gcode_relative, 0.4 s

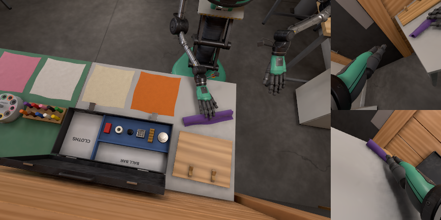R 648 -16 764, 50 12 -86, 79 33 51, 30, tips 55 103 75, 26 143 97, 5 153 102, -18 145 97, -40 123 85. L 483 262 901, 10 2 -100, -98 -19 -10, 30, tips 56 -104 75, 27 -143 97, 4 -153 102, -18 -145 97, -40 -123 85. Base. Camera 1038 -200 1687, -35 -4 -94, -16 99 1

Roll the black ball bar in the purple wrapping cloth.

T1 G91 G1 X-0.7 Y-0.2 Z-2.9 A0.0 B0.0 C0.0 S30.1
